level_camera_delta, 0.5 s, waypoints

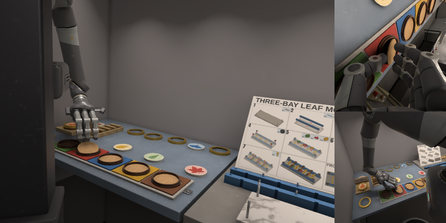R -302 301 903, 37 66 -66, 33 -75 -57, 14, tips 0 -19 176, 30 17 178, 0 18 179, -30 17 178. Base. Camera 358, 1 19 98, 100 -7 0

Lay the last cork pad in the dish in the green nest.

R498500503502500500500t500500500i500500500m500500499r500500500 B500500500
